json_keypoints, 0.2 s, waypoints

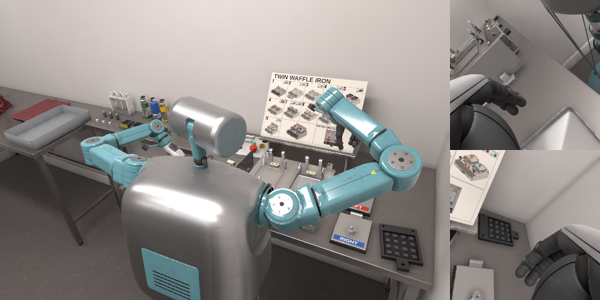R 491 -338 293, 0 0 -100, 77 -64 0, 31, tips 15 24 124, 21 70 125, 4 70 125. L 404 346 70, 0 -2 -100, 6 100 -2, 96, tips 15 13 123, 24 -106 124, 6 -106 125. Base. Camera -520 -411 909, 74 41 -54, 43 -90 -9
{"right": {"points": [491.2, -337.8, 412.9, 471.1, -321.4, 293.0, 510.4, -354.4, 292.9], "thumb": [15.2, 23.6, 124.2], "index": [21.2, 69.7, 125.0], "middle": [4.2, 70.2, 125.0]}, "left": {"points": [404.5, 348.2, 190.1, 407.5, 403.7, 69.0, 400.7, 287.9, 71.3], "thumb": [14.9, 12.9, 122.8], "index": [23.6, -106.3, 123.9], "middle": [6.1, -105.9, 125.4]}, "base": [0.0, 0.0, 0.000]}

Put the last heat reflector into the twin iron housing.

{"right": {"points": [490.8, -337.7, 413.0, 470.6, -321.2, 293.1, 510.0, -354.4, 293.0], "thumb": [15.0, 22.9, 124.2], "index": [21.2, 69.8, 125.0], "middle": [4.3, 70.1, 125.0]}, "left": {"points": [404.3, 352.8, 178.7, 407.4, 409.1, 57.9, 400.5, 293.3, 59.5], "thumb": [15.0, 12.7, 122.9], "index": [24.5, -106.3, 123.9], "middle": [6.1, -105.3, 125.4]}, "base": [-0.3, 0.0, 0.000]}
